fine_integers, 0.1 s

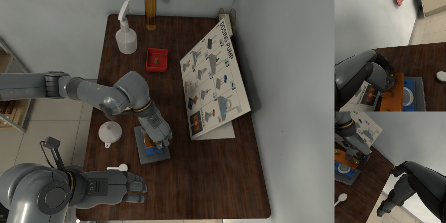R 484 -125 283, 5 -2 -100, 98 -18 6, 96, tips 17 -13 122, 29 103 124, 6 107 125, -18 107 121. L 610 11 160, -1 1 -100, -52 86 2, 17, tips 21 -30 123, 25 -65 125, 6 -63 125, -14 -59 121. Camera 555 -217 844, 17 42 -89, 96 -27 5
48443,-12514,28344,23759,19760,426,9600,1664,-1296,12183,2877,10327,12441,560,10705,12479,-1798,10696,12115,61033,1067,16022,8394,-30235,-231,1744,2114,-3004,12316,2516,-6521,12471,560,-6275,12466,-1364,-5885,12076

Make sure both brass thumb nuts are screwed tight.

48384,-12591,28361,23765,19755,439,9600,1681,-1272,12187,2899,10624,12322,560,10694,12469,-1825,10688,12120,60975,964,16058,8432,-30184,-260,246,1725,-5945,11008,2366,-4566,11723,560,-5342,12020,-1399,-5875,12079
